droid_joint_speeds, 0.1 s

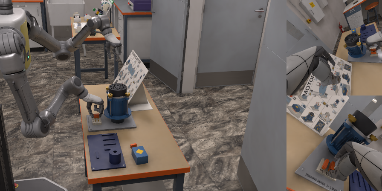R joints 10 10 -60 108 -24 -87 64, 462 2 57, 7 -3 -100, 100 -3 7, 16, tips 14 25 134, 17 68 135, 7 48 68, -11 46 60. L joints 29 38 -6 121 64 -97 -6, 589 254 306, 0 -1 -100, -62 78 0, 26, tips 14 -22 134, 16 -80 135, 7 -47 80, -11 -43 71. Torso joints 854. Base. Camera 335 -1644 963, 21 88 -43, 98 -22 4

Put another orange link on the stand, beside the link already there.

[-0.02, 0.00, -0.01, -0.06, -0.02, 0.06, 0.03, 0.99, 0.000, 0.000, 0.000, 0.000, 0.000, 0.000, 0.000, 0.000, 0.000, 0.000, 0.000, 0.000, 0.00, 0.00, 0.00, 0.00, 0.00, 0.00, 0.00, 0.75, 0.000, 0.000, 0.000, 0.000, 0.000, 0.000, 0.000, 0.000, 0.000, 0.000, 0.000, 0.000, 0.000, 0.000, 0.000, 0.00]
